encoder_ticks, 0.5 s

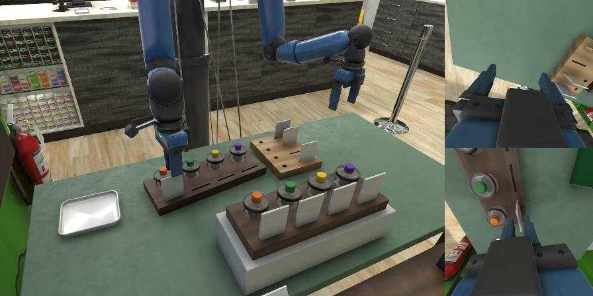R joints 22 5 105 0 -110 -108, 434 -356 988, 0 0 -100, 100 -6 0, 22. L joints 12 7 108 0 -114 -12, 455 296 1012, 0 0 -100, 0 -100 0, 94. Torso joints 830. Base. Camera 1001 -597 1466, -68 47 -56, 56 83 1
2294,2107,3246,2048,794,819,22,2186,2125,3273,2048,746,1910,94,830,0,0,2048

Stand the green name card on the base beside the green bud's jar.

2118,2051,3339,2047,754,1011,22,2185,2125,3273,2048,746,1910,94,830,0,0,2048
